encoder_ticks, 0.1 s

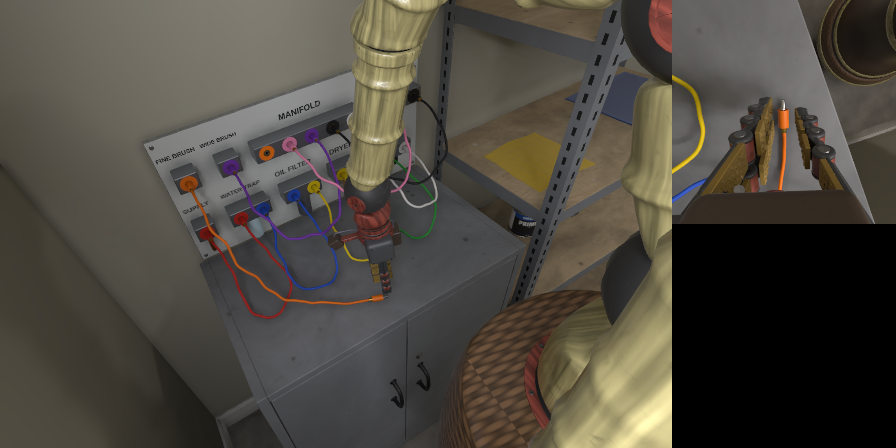R joints -14 18 53 96 -23 15 138, 461 83 75, 2 -10 -100, -98 21 -4, 23. Torso joints 464. Base. Camera -45 309 781, 71 -19 -68, -36 -93 -11
1884,2249,2646,3139,1790,2216,3623,23,464,0,0,2048

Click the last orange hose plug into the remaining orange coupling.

1884,2250,2658,3130,1774,2210,3638,23,464,0,0,2048
